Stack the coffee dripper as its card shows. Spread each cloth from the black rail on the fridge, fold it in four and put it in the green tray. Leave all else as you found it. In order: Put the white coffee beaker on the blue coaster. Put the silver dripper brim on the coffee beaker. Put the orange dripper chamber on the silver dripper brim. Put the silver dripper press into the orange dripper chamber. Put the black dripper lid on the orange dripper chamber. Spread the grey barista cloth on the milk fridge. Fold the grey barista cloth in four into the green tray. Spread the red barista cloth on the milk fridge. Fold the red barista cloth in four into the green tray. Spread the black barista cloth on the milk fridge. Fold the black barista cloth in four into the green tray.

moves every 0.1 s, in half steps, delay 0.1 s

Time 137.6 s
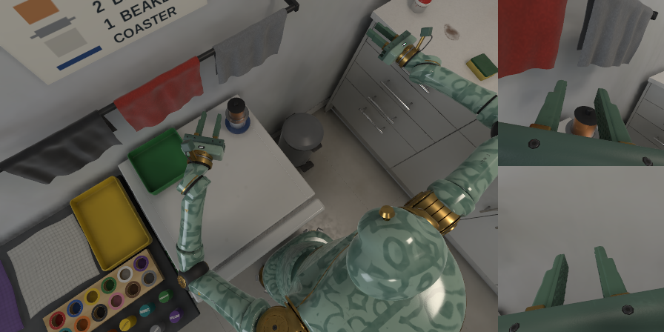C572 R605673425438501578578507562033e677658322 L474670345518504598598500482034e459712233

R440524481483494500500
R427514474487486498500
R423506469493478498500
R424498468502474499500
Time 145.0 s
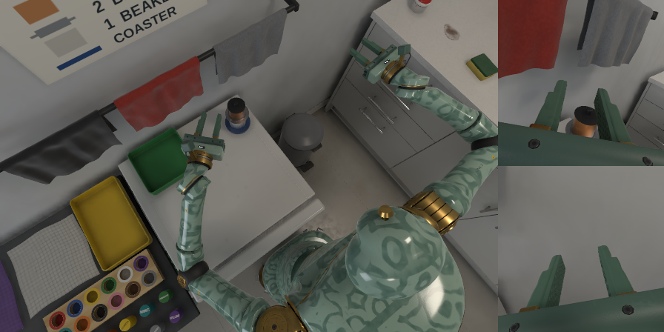C572 R591673409441512580578479560041e679678320 L474670345518504598598500482034e459712233

R514520516490506502500
R507520512490502502500
R502520510490500502500
R496522508490500502500
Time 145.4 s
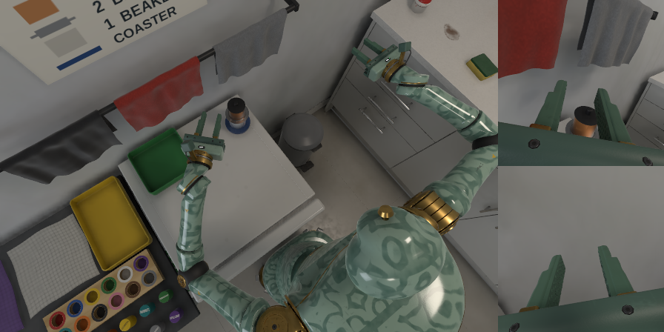C572 R593678412444517581580485559041e679673321 L474670345518504598598500482034e459712233

R491522503490498502500
R484522502489494500500
R477520500491492499500
R469520496492490501500
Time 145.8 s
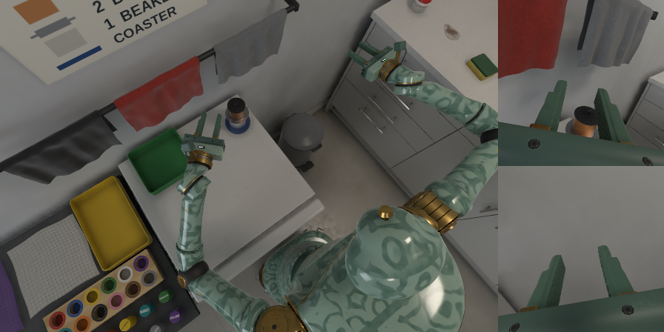C572 R591683414441523578578490562041e676662323 L474670345518504598598500482034e459712233

R466518493492488501500
R461514491492484501500
R455510489494482500500
R450508486496482499500
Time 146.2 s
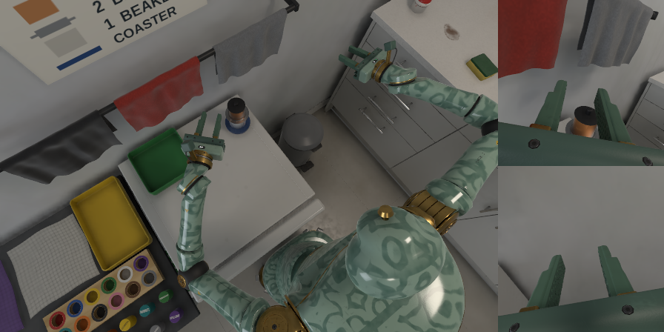C572 R582687412434528569571494570041e671657327 L474670345518504598598500482034e459712233

R451506484496482499500
R470502488
R492498495500496500500
hold
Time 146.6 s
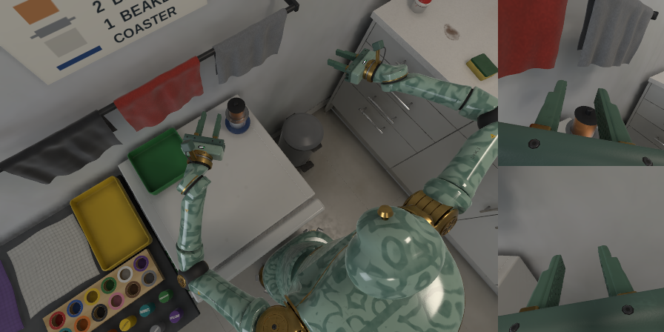C572 R574688410427530562564496577041e667654330 L474670345518504598598500482034e459712233

hold
R507504495499504498500
R516508490499508498500
R528512483501512496500
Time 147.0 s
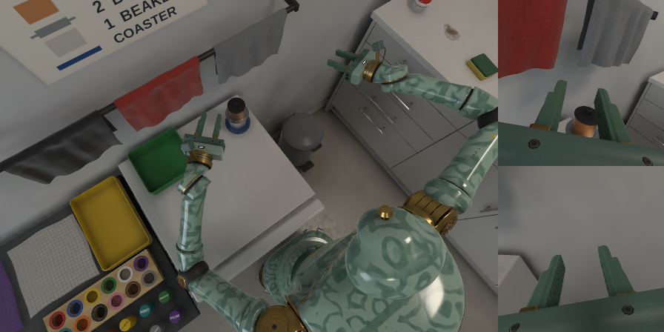C572 R575689409429530563565496576041e669655328 L474670345518504598598500482034e459712233

R535516479502514493500
R542518474502518493500
R547522472502522493500
R543522472502520493500e535622468
